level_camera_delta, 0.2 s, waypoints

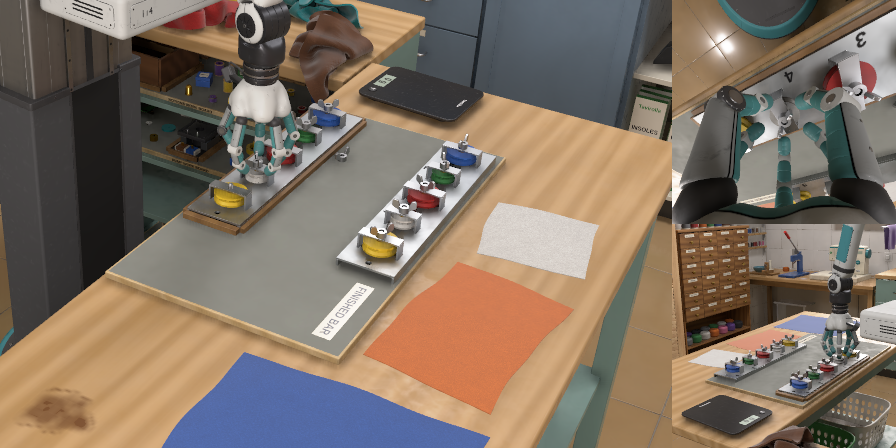R -72 928 1683, 0 100 0, 95 0 -31, 53, tips 0 -34 146, 33 -11 146, 20 28 146, -20 29 147, -33 -10 147. Camera 997, 4 53 85, 100 -7 0

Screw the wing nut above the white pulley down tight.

R500500500500500500493t500505500i496501500m497497500r503495499l505502499
